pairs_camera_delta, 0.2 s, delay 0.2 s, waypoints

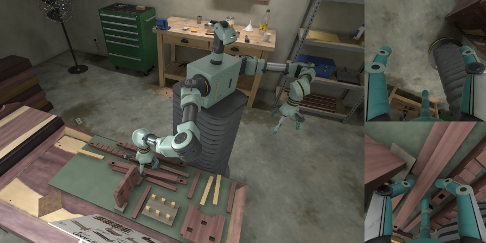R -192 253 1082, -4 77 64, 27 -61 75, 51, tips 0 -34 147, 29 17 147, -29 17 147. L 552 19 1109, -3 74 67, -71 46 -53, 142, tips 0 82 147, 71 -41 147, -71 -41 147. Base. Camera 969, 3 -74 -67

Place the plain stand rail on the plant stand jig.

R: position x=+0 y=+10 z=+9 rotation rx=-0.4 ry=-0.1 rz=+0.1 grip=+1 thumb thumb_x=+0 thumb_y=+0 thumb_z=+0 index index_x=+0 index_y=+0 index_z=+0 middle middle_x=+0 middle_y=+0 middle_z=+0 | L: position x=+0 y=-1 z=+0 | base forward=+0 left=+0 turn_left=+0.1
